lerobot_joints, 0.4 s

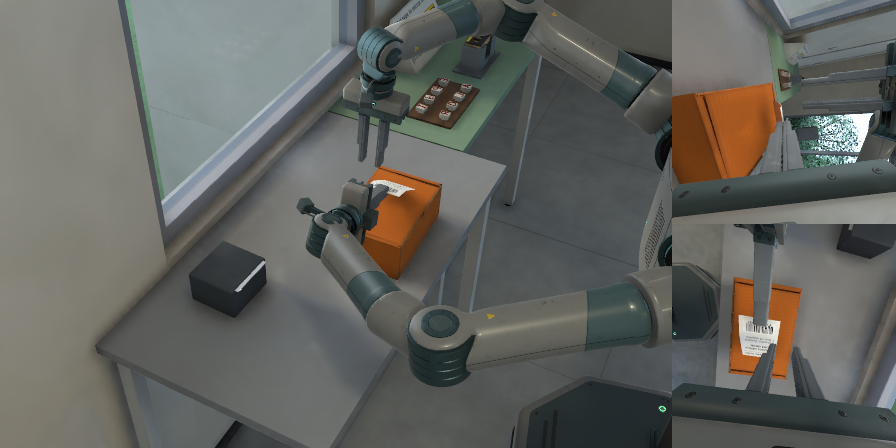R joints 111 20 -103 76 -72 89 -26, 700 -105 207, 4 0 -100, 98 -19 4, 28. L joints 84 30 -91 77 -21 53 6, 663 -48 166, -18 -94 -28, -5 -27 96, 0. Torso joints 579. Base. Camera 401 1252 1236, 20 -72 -66, -96 -27 0
{"right_j1.pos": 111.3, "right_j2.pos": 20.1, "right_j3.pos": -102.8, "right_j4.pos": 75.8, "right_j5.pos": -71.8, "right_j6.pos": 88.5, "right_j7.pos": -25.8, "right_grip.pos": 22, "left_j1.pos": 84.1, "left_j2.pos": 29.5, "left_j3.pos": -90.9, "left_j4.pos": 77.4, "left_j5.pos": -21.0, "left_j6.pos": 53.1, "left_j7.pos": 6.0, "left_grip.pos": 0, "t1.pos": 578.8, "forward.pos": 0.0, "left.pos": 0.0, "turn_left.pos": 0.0}

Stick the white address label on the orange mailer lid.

{"right_j1.pos": 111.0, "right_j2.pos": 21.2, "right_j3.pos": -103.0, "right_j4.pos": 78.3, "right_j5.pos": -72.2, "right_j6.pos": 87.7, "right_j7.pos": -24.6, "right_grip.pos": 22, "left_j1.pos": 81.8, "left_j2.pos": 29.2, "left_j3.pos": -90.8, "left_j4.pos": 76.1, "left_j5.pos": -21.5, "left_j6.pos": 53.3, "left_j7.pos": 4.0, "left_grip.pos": 0, "t1.pos": 578.7, "forward.pos": 0.1, "left.pos": 0.0, "turn_left.pos": 0.0}
